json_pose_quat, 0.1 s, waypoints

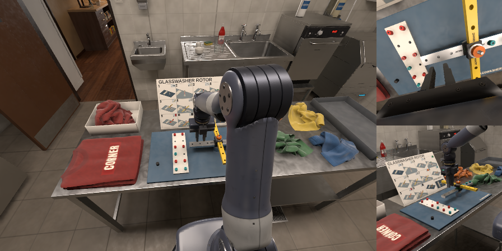R 502 39 127, 0 -1 -100, 0 -100 1, 22. Base. Head -6 45. Camera 22 146 706, 70 -7 -71, -10 -100 0
{"arm": {"position": [0.502, 0.039, 0.127], "rotation": [0.004, 1.000, 0.000, 0.001], "gripper": 0.022}, "base": [0.000, 0.000, 0.000], "head": [-0.096, 0.785]}

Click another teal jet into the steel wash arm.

{"arm": {"position": [0.494, 0.148, 0.080], "rotation": [0.001, 1.000, 0.001, 0.001]}, "base": [0.000, -0.001, 0.000], "head": [-0.104, 0.785]}
